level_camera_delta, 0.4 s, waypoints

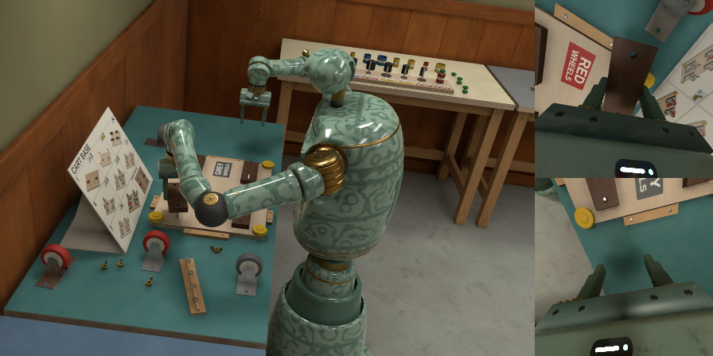R 50 916 1975, -1 100 0, -100 -1 5, 68. L -167 960 1483, 0 100 0, -97 0 -23, 55. Base. Camera 1073, 6 50 86, 99 -12 0

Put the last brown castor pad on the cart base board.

R500500500500500500500 L511523574500533500490 B500500500
